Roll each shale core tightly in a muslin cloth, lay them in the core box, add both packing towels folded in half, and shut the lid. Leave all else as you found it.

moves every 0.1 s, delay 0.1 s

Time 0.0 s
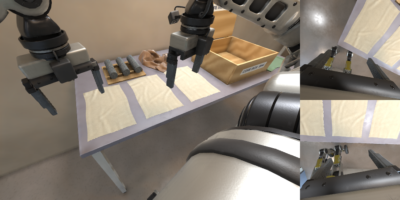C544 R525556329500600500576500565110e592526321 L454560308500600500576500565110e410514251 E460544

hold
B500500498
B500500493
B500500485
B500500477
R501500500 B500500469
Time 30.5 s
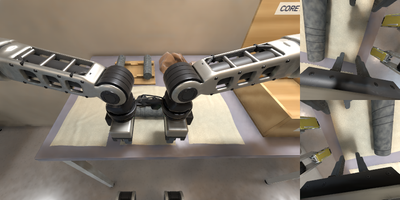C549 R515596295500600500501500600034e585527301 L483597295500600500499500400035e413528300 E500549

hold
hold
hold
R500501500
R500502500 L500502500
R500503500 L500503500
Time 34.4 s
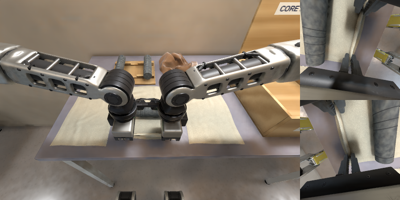C549 R513601297500600500500500600009e583530302 L483601297500600500499500400009e413530300 E500549

R500503504 L500503503
R500503503 L500503503
R500503503 L499502503
L499503504
R501503503
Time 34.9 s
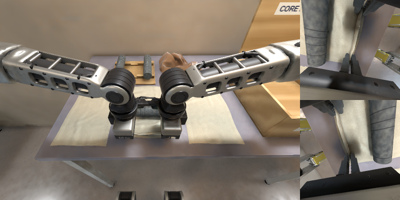C549 R513601298500600500501500600007e583530302 L483601298500600500499500400007e413530301 E500549

L500502502
hold
hold
L500503501
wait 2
R500501501 L499502502
R500500502 L499500502
R499497503500499500500 L498497503
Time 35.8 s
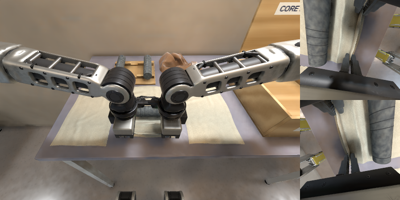C549 R513601299500600500501500600007e584530302 L483601299500600500499500400007e413530300 E500549

R499494503 L498494503
R499491503499499500500 L499491504499500499500
R500489504497500500500 L500489505497500499500
R500487506495500500500 L500487507495500500500
R500486508494500500500 L500486508494500500500
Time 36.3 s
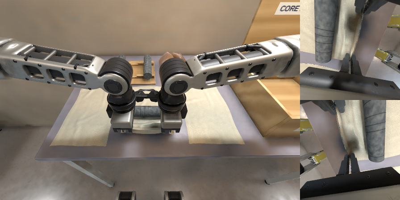C549 R513595301500600496500504600007e584528302 L483595301500600496500496400007e412528300 E500549

R501486510494500500500 L500486509494500500500
R500487510494500500500 L500487510494500500500
R500489511493500500500 L500489511493500500500
R500490512492500500500 L500491512492500500500
R501492513492500500500 L500492513492500501500
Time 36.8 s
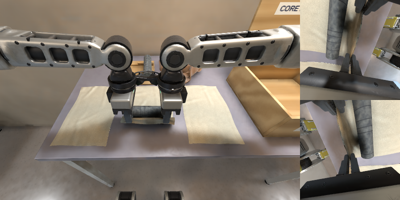C549 R513589307500599483500517599007e583527302 L483589307501599483500483401007e413527300 E500549

R500493514492500500500 L500492514492500501500
R500494514492500500500 L500494514492500500500
R500496513492500500500 L500496514492500500500
R500499513492500500500 L500498513492500500500
R500501512492500500500 L500500512492500500500
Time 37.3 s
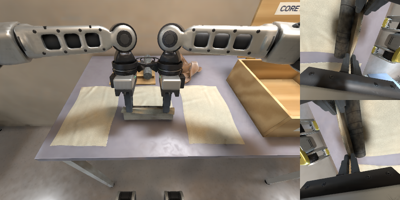C549 R513586314500595468500532595007e579529304 L483586314500595468500468405007e417528302 E500549

R500502511492500499500 L500503511493500500500
R501503511492500500500 L500504510493500500500
R500504510492500500500 L500504509492500500500e513504505
R500504508493500500500 L500504509492500500500e513502505
R500504507494500500500 L500504507494500500500e511505503
